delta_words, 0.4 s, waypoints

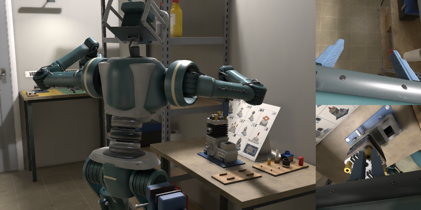R 337 378 1772, 0 100 0, 3 0 -100, 12. L -377 190 2025, -17 74 65, 97 0 25, 95. Base. Camera 612, 0 18 98, 100 1 0

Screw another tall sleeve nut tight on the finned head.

R left 1 cw 53 open 15 L right 0 B500500500
